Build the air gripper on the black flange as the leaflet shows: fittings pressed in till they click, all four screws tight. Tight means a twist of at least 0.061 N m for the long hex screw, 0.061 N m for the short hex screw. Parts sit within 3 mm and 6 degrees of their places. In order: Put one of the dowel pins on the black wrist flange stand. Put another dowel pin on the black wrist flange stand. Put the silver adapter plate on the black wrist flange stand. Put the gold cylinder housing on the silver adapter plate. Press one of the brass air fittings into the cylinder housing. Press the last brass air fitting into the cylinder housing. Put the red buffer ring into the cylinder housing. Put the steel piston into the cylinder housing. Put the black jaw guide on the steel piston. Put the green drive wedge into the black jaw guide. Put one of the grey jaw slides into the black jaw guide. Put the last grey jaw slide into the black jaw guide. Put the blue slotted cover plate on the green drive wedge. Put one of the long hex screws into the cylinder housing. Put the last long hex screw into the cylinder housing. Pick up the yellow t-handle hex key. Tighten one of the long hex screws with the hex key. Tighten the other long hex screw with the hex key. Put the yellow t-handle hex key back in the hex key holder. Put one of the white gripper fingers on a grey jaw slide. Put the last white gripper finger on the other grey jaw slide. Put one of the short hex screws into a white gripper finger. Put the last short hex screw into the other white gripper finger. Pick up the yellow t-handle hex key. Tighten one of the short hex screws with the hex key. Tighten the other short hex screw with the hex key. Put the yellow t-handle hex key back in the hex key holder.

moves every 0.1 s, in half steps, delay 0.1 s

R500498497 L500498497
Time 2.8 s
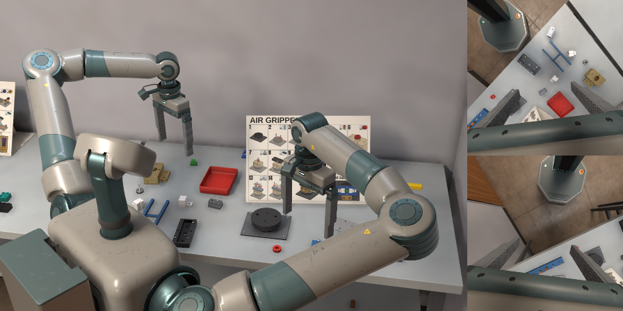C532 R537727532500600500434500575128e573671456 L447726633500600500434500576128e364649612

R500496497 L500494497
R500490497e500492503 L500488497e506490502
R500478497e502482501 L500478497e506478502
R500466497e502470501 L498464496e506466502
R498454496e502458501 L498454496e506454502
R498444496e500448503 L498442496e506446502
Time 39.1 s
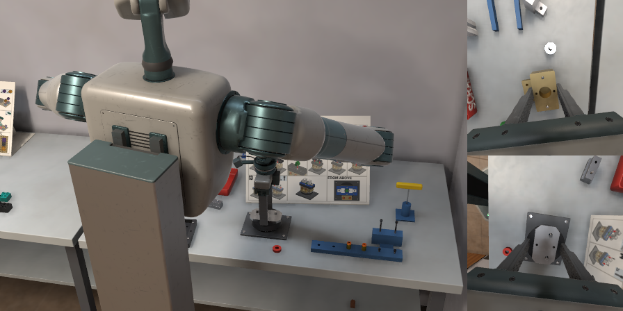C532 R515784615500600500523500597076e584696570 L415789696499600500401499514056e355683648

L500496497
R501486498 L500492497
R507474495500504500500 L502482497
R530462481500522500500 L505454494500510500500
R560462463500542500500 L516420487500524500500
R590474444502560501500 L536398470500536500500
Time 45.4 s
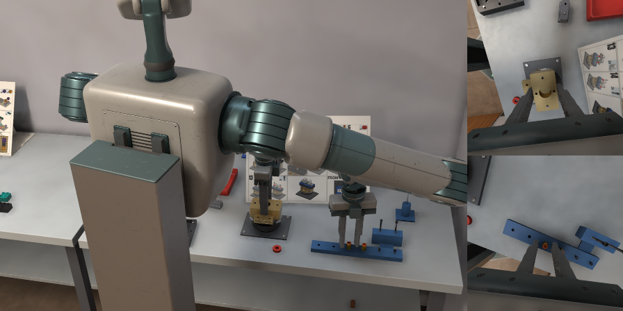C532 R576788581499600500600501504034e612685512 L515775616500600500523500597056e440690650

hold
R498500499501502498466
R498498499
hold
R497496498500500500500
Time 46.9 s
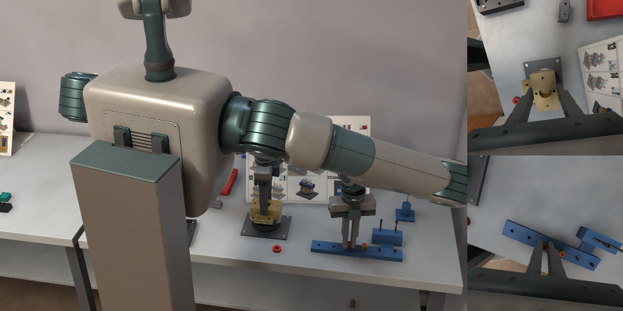C532 R576789581500600501600500503012e611686512 L515776615500600501523500597056e440691649

hold
L496502499
hold
R498496499
R498492499 L498492499
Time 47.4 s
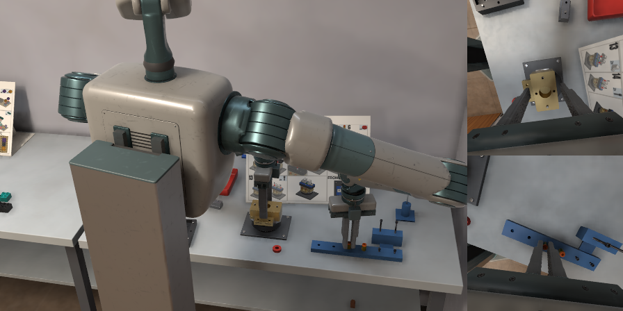C532 R576789581500600500600500503012e611686512 L515777616500600500523500597076e439691649

R497484498 L498484499
R497472498 L498466499
R494460501 L492454501
R483436505500504500500 L465450516
R467418512498508499500 L431456532e437466537
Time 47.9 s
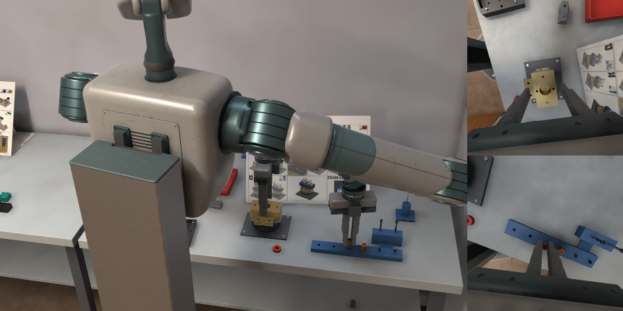C532 R575783581500600501600500503012e612683511 L514771616500600501523499597076e438688651

R433422524498512499500e501492544 L400474549
R402440534498514499500 L380490558497500500460
R377460546500516500500 L372504562497500500460
R368474551500516500500 L369510562499500502473
R365480551500516500500 L369512562
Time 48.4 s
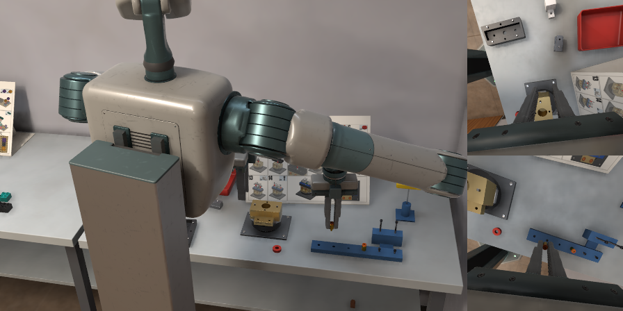C532 R557772588500600500600500493012e610686523 L493769627500600500523500597034e416684659

R364484550500516500500 L369510562
R362486549500516500500e437556621 L369510562
R361486551500516500500 L369510562500500500500e365474500
R362486552500516500500 L368512564e367470494
R369488550500514500500 L370510565
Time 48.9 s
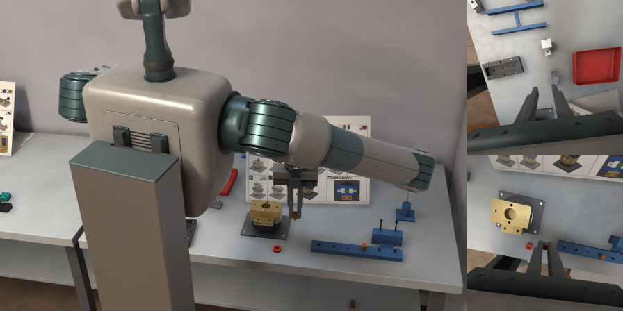C532 R531769598500600500598500482012e598698547 L468771640500600500523500597034e388680660

R396502538502510501500 L370510565
R432516525502506501500 L369510562
R464518510 L370510561
L370510561
R496504499 L372510562e396466464
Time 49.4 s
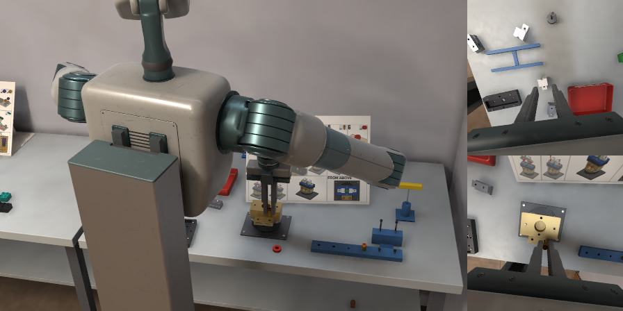C532 R517771604500600500597500478012e588704557 L442774653500600500523500597034e363674655

L372510562e403466462
L372510565e411466461
L371510564e420470460
L374510563
L380512558
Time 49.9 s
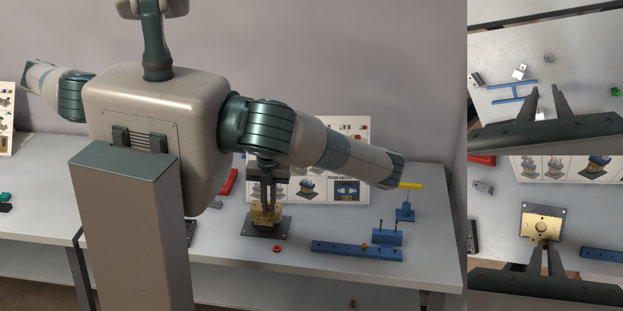C532 R517771604500600500597500478012e588704557 L416776666500600500523500597034e345668647

L407520544
L439528529
L470524515
hold
hold
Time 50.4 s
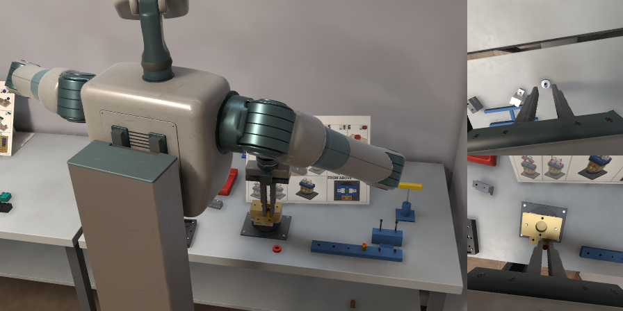C532 R517772604500600500597500478012e588704557 L404781673500600500523500597034e339667643

hold
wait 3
R502498497 L502496497
R504498498 L504496495
R504498498500502500500
hold
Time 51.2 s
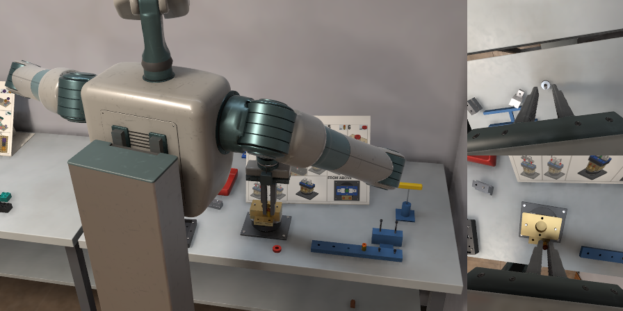C532 R517771604500600500597500478012e588704557 L404781672500600500523500597034e339667643

L502498497
hold
hold
R501510496
R501518496
R499522494
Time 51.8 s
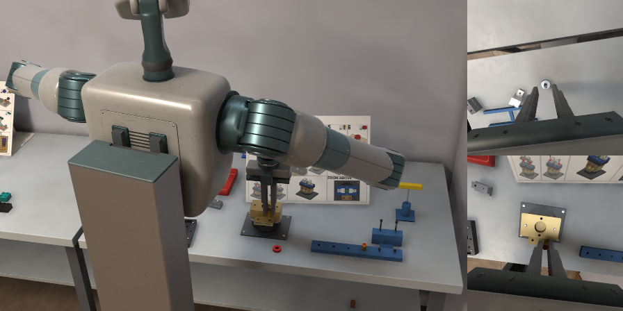C532 R517772604500600500597500477012e588705556 L404781672500600500523500597034e339667643

R500520497
hold
hold
hold
hold
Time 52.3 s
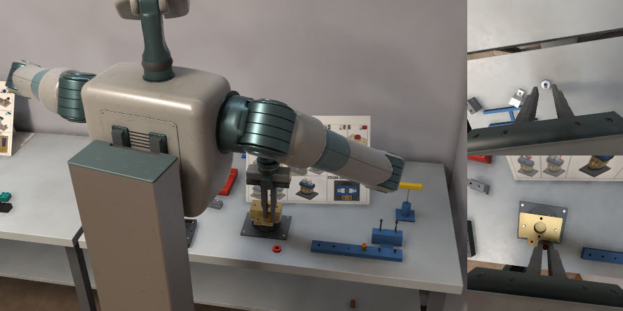C532 R517775604500600500597500477012e587706556 L404781672500600500523500597034e339667643

R500504497
R500508497
R500512497
R500512497
hold
hold
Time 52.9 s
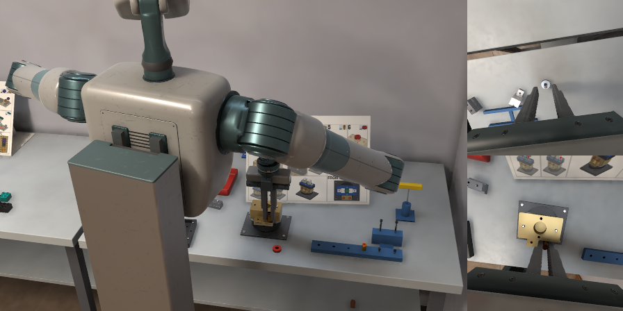C532 R517777604500600500597500477012e587706555 L404781672500600500523500597034e339667643

R501500498
R501496498
R501494498
hold
hold
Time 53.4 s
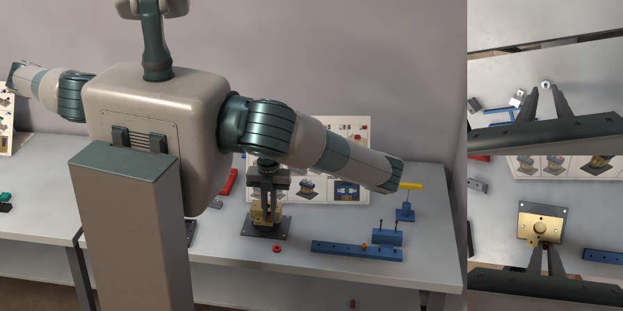C532 R517777604500600500597500477012e587706555 L404781672500600500523500597034e339667643

hold
R501496496500500500515
R501496496500500500512
hold
hold
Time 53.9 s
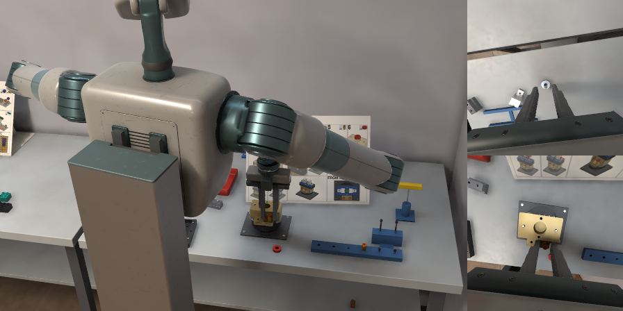C532 R517776604500600500597500477024e587706556 L404781672500600500523500597034e339667643

R501496498
R501478498
R504456498
R520432490
R543422481
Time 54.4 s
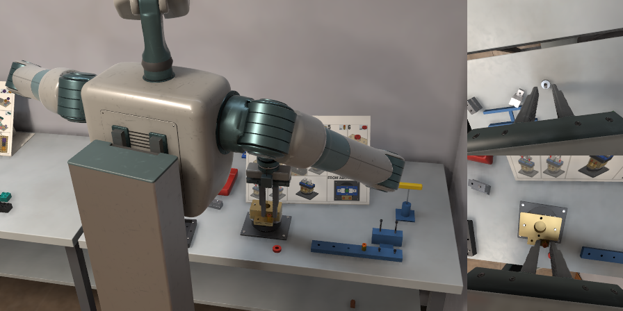C532 R518771603500600500597500477024e589704556 L404781672500600500523500597034e339667643

R576444468
R603478459500500500510
R621510453e574454400
R628524451
R629530449
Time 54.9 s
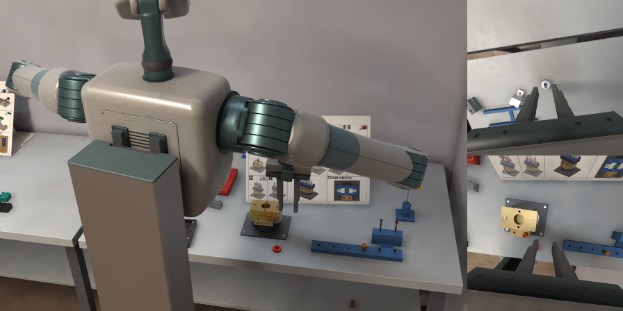C532 R537767597500600500597500477034e601695541 L404781672500600500523500597034e339667643

R628532451
R628534451
R628534451
R629534449
R629532449
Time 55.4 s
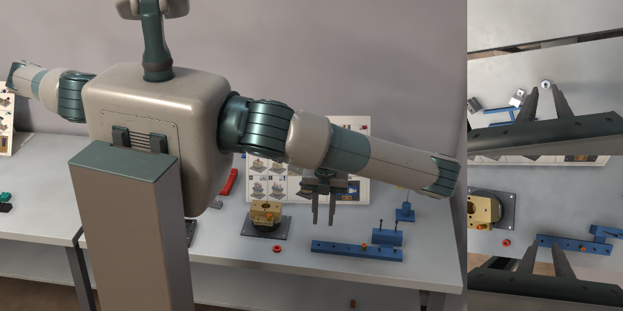C532 R562773587500600500597500477034e610687520 L404781672500600500523500597034e339667643

R628532451e522454421
R623530454
R599526461
R575518470
R545510482
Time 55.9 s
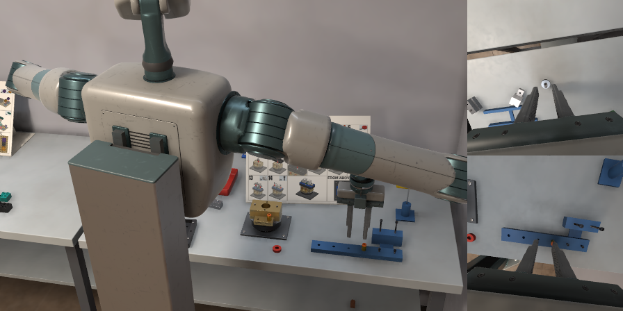C532 R585780579500600500597500477034e614679506 L404781672500600500523500597034e339667643

hold
hold
hold
R500498497
hold
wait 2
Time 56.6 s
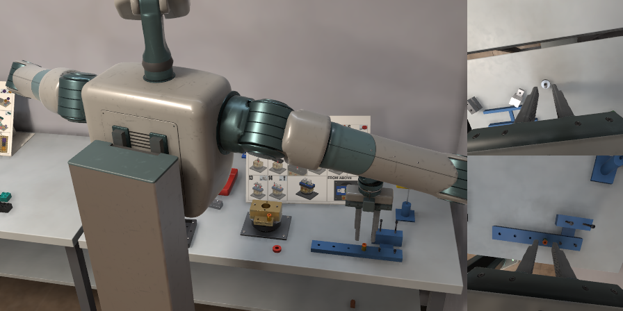C532 R587780578500600500597500477034e614679504 L404781672500600500523500597034e339667643

R498498499
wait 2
R498506499
R498516499
R498530499
R498542499
R498540499
R498534499
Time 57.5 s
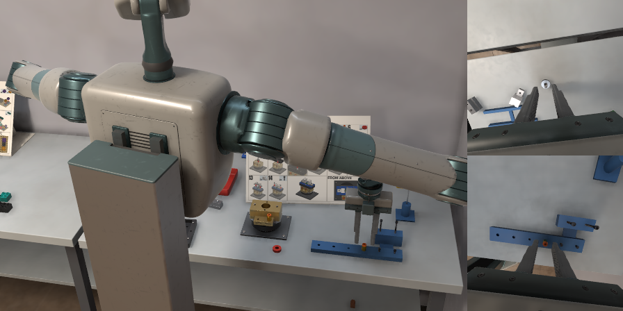C532 R586785578500600500597500477034e613682506 L404781672500600500523500597034e339667643

R498520499
hold
R500502497
R500500497500500500466
hold
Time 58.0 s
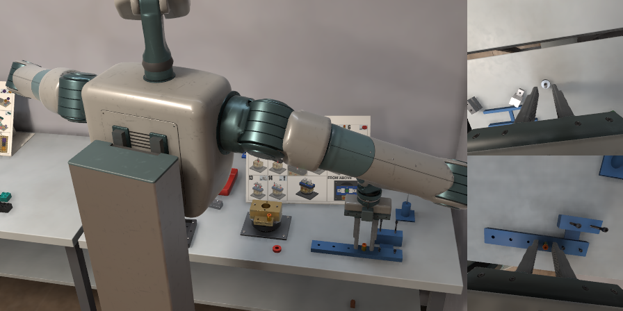C532 R586789578500600500597500477022e612683506 L404781672500600500523500597034e339667643

hold
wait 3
R498492499
R498484499
R498472499
R496462499
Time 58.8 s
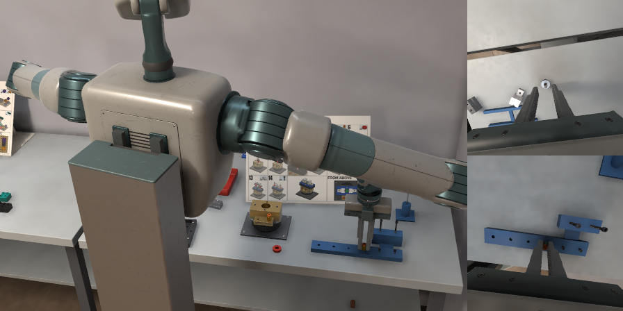C532 R586787578500600500597500477012e613682506 L404781672500600500523500597034e339667643

R474452507
R448446518
R414450529e497510546
R389456537e491524567
R375462542
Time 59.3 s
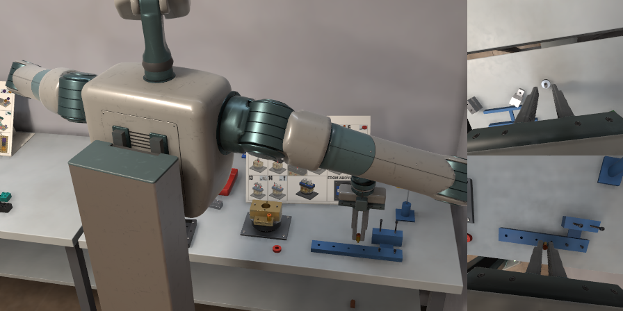C532 R576778582500600500597500477012e613682510 L404781672500600500523500597034e339667643

R368466544
R367466543
R366466544
R366466544
R366468544e448544617
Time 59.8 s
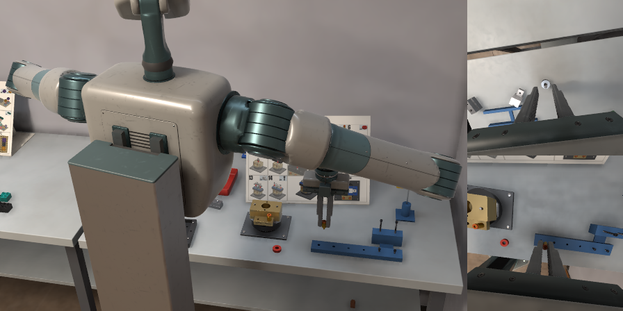C532 R552772590500600500597500477012e607692529 L404781672500600500523500597034e339667643

R366468544e443540621
R366468544
R367468543
R368472544
R375490539
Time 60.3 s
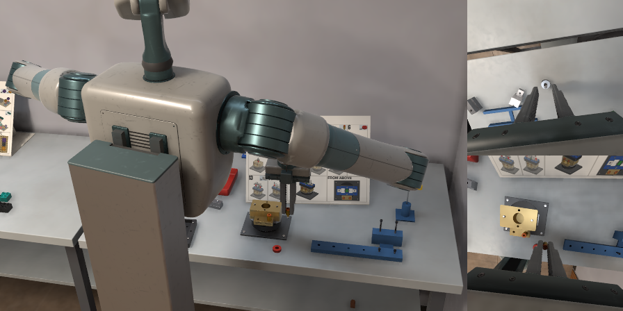C532 R523765600500600500597500477012e594700553 L404781672500600500523500597034e339667643

R387514536
R420534524
R454544512
R482534504
hold
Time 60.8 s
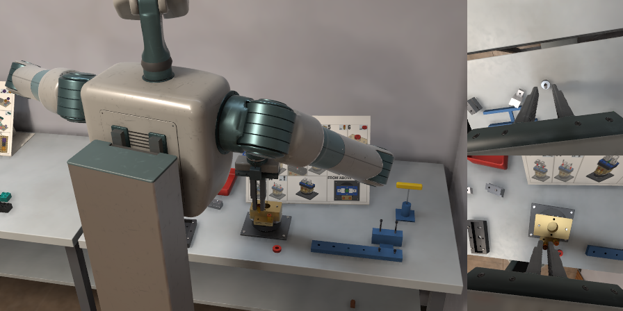C532 R508771606500600499597500477012e581707563 L404781672500600500523500597034e339667643

hold
hold
hold
R500508497
R502518497
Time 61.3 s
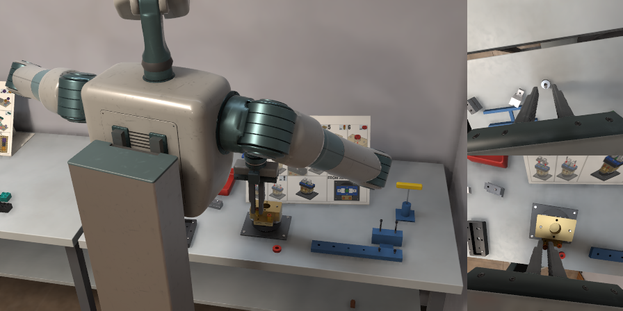C532 R508772606500600500597500477012e581708563 L404781672500600500523500597034e339667643

R502522497
R502520497
hold
R500506497
hold
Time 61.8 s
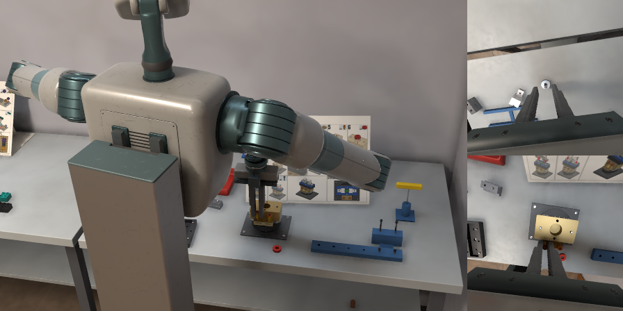C532 R508775606500600500597500477012e581709562 L404781672500600500523500597034e339667643

hold
hold
hold
R500502497
R500506497
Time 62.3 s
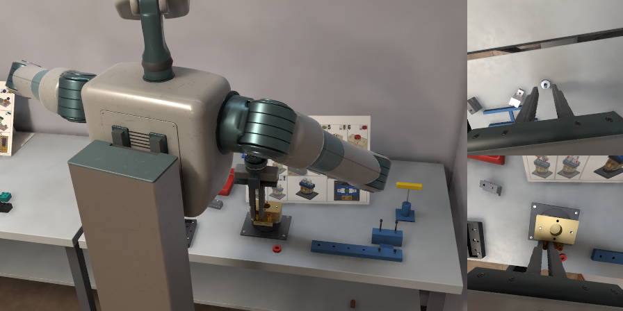C532 R508776606500600500597500477012e581709562 L404781672500600500523500597034e339667643

R500510497
R500512497
hold
hold
R500500497
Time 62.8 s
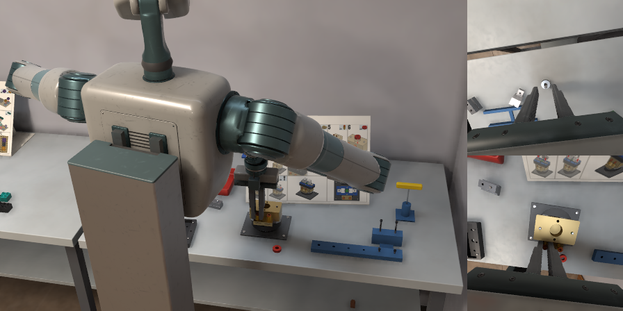C532 R508777606500600500597500477012e580710561 L404781672500600500523500597034e339667643

R500496497
hold
hold
hold
hold
R501496498501500498515
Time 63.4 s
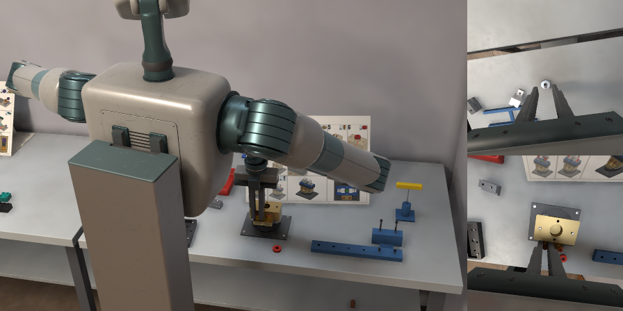C532 R508777606500600500597500477012e580710561 L404781672500600500523500597034e339667643

R501496498501500498512
R502494497
R502478497
R506460492
R523452467e531472489
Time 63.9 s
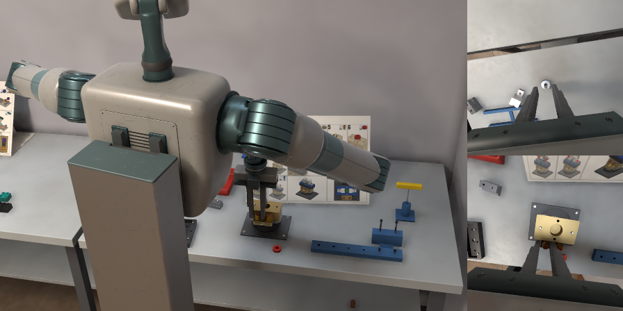C532 R508775606500600500597500477024e581709562 L404781672500600500523500597034e339667643

R542458437
R562484409
R570514395499500502526
R562558406
R546590429
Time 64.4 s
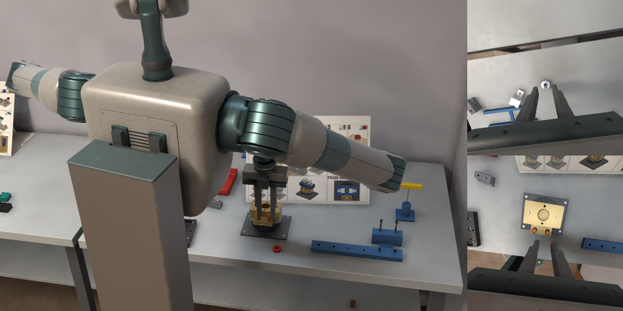C532 R517771592500600500597500477050e592705548 L404781672500600500523500597034e339667643

R527594460
R513580480
R506550492
hold
hold
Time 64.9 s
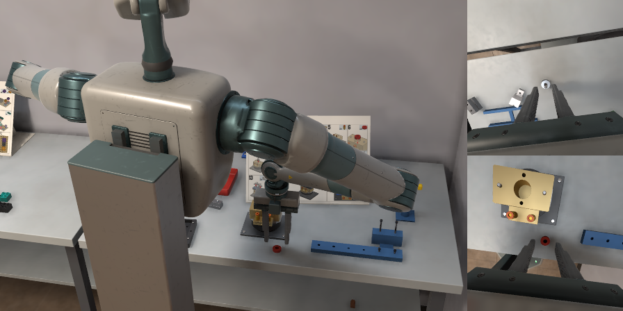C532 R522786586500600500597500477050e592710539 L404781672500600500523500597034e339667643

hold
hold
hold
R500512500
R497522500
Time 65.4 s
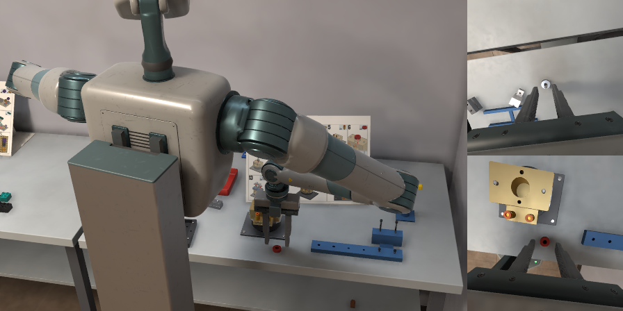C532 R522787586500600500597500477050e592710539 L404781672500600500523500597034e339667643

R497532500e492508504
R498534499
R501524498
R501514498
hold
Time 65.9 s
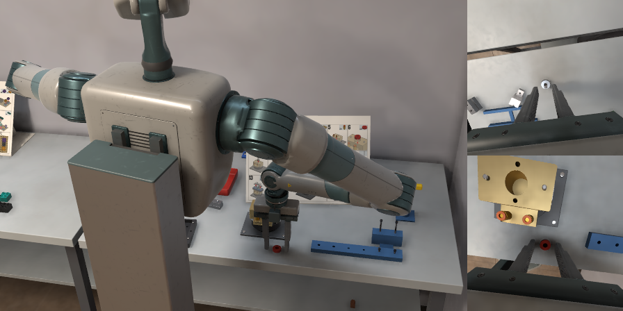C532 R522793586500600500597500477050e591711539 L404781672500600500523500597034e339667643

R500500497501500498460
R500498497501500498460
R500498497500500500471
hold
hold
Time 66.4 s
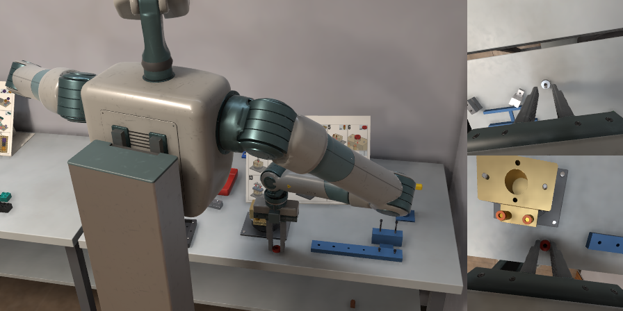C532 R521793586500600500597500477025e591712539 L404781672500600500523500597034e339667643

hold
hold
hold
hold
R503500500
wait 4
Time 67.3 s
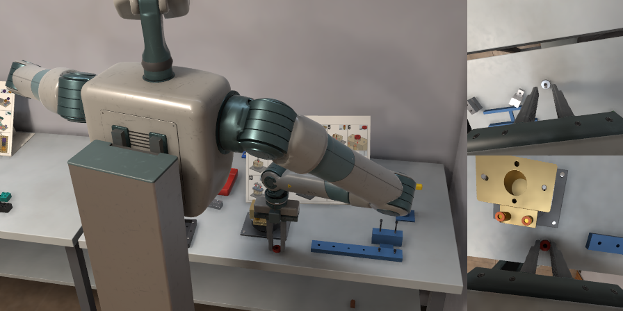C532 R522793586500600500597500477025e591712539 L404781672500600500523500597034e339667643

R501494496 L501504498
R501484496 L501512498
R500458497 L501528498
R501430498 L501538498
R499400502 L501538498
R498384509e520456536 L501532498
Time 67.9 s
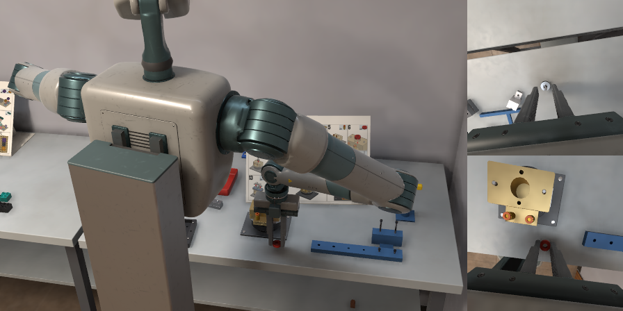C532 R522784586500600500597500477025e593709540 L404787672500600500523500597034e341670643

R492384529e510456559
R487396556 L500508497
R480426586
R476456608
R473482619
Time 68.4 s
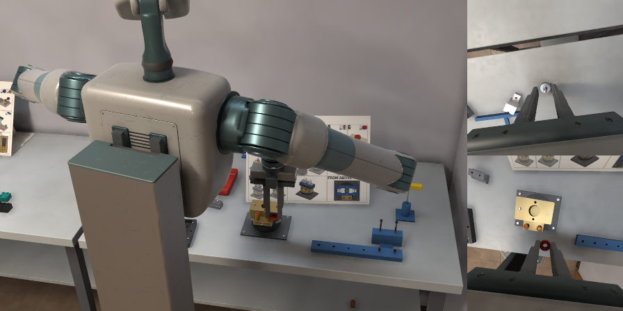C532 R519766598500600500597500477025e591702554 L404789673500600500523500597034e342672644

R474498617
R479512591503500500500
R487522558
R495522526
hold
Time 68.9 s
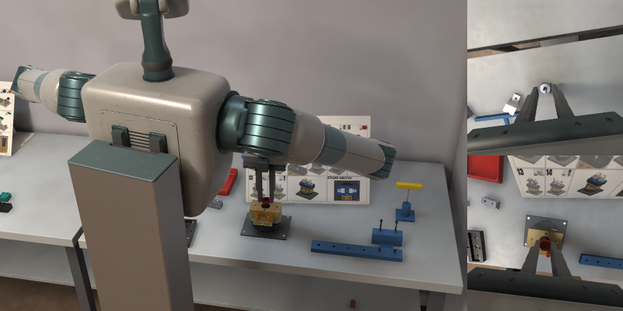C532 R515768615500600500597500477025e584702565 L404789673500600500523500597034e342672644

hold
hold
hold
hold
R500508497 L501498498500500500466
R499516494
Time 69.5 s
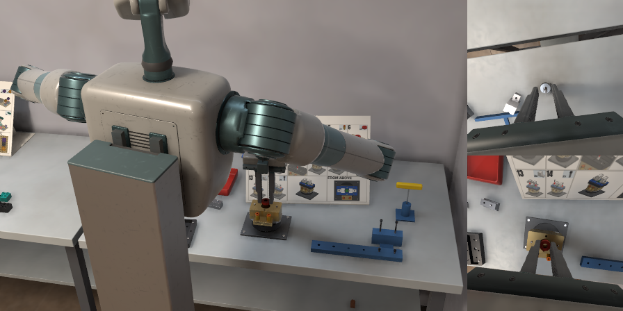C532 R515769616500600500597500477025e583703565 L404789673500600500523500597028e342672644

R499520494
R501516496
hold
R501504498
hold
